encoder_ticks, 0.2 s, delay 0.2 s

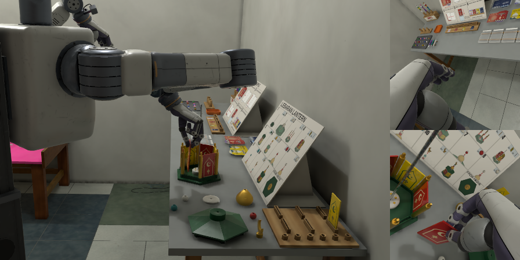R joints 91 25 -105 112 63 -106 132, 488 -123 156, -7 -7 -99, 68 -73 0, 0, tips 15 41 124, 24 54 126, 6 54 125, -10 42 56, -22 41 51. L joints 65 64 -24 112 70 -104 31, 503 368 404, 0 0 -100, -100 0 0, 96, tips 15 12 123, 21 -106 124, 4 -106 125, -13 -107 122, -28 -104 102. Torso joints 694. Base. Camera -420 -868 528, 75 60 -27, 63 -77 4
3089,2334,853,3324,2762,840,3547,0,15,41,124,24,54,126,6,54,125,-10,42,56,-22,41,51,2782,2775,1778,3321,2850,864,2399,96,15,12,123,21,-106,124,4,-106,125,-13,-107,122,-28,-104,102,694,0,0,2048

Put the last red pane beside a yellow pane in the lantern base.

3141,2158,793,3178,2857,905,3581,0,17,59,118,22,45,122,5,46,121,-11,43,56,-21,42,51,2783,2772,1778,3320,2848,863,2400,96,15,12,123,21,-106,124,4,-106,125,-13,-107,122,-28,-104,102,694,0,0,2048
